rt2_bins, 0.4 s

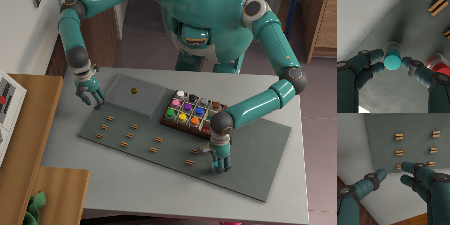R 596 -179 145, -1 8 -100, -5 100 8, 21, tips 0 -20 145, 12 19 146, -12 18 146. L 578 311 56, 0 0 -100, -66 -75 0, 27, tips 0 21 145, 12 -23 146, -12 -22 146. Base. Camera 1479 630 1577, -53 -30 -79, -45 89 -3

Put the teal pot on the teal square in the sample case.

0 128 128 128 128 128 128 211 128 128 128 128 128 128 128 128 128 128 128 128 128 128 128 218 128 127 127 128 131 128 128 128 128 128 128 128
